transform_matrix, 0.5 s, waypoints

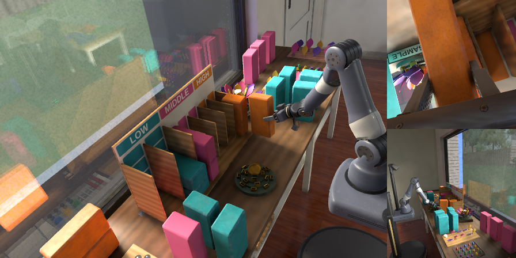R 558 -184 169, 86 -9 -51, 14 99 7, 54. Base. Camera 59 1001 1094, 53 -61 -60, -82 -56 -16
matrix: -0.496 0.144 0.857 0.558 0.137 0.987 -0.087 -0.184 -0.858 0.075 -0.509 0.169; gripper: 0.054
base: 0.000 0.000 0.000

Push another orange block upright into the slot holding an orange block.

matrix: -0.425 -0.011 0.905 0.564 -0.005 1.000 0.010 -0.182 -0.905 -0.001 -0.425 0.163; gripper: 0.052
